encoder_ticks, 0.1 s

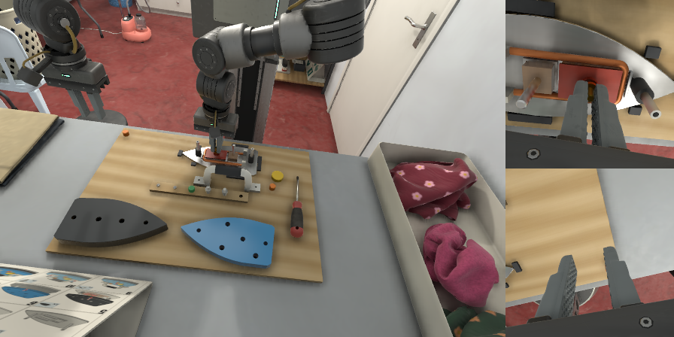R joints 118 37 -126 108 -65 15 -25, 510 -300 964, 0 0 -100, 5 -100 0, 28. L joints 94 -5 -112 99 -67 1 13, 424 -19 840, 0 0 -100, -1 -100 0, 6. Torso joints 714. Camera 937 119 1367, -66 -3 -75, -17 98 11
3390,2468,609,3280,1306,2221,1761,28,3120,1989,774,3179,1285,2054,2201,6,714

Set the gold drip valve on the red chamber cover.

3390,2468,609,3280,1306,2221,1761,28,3117,1990,771,3179,1286,2050,2199,0,714
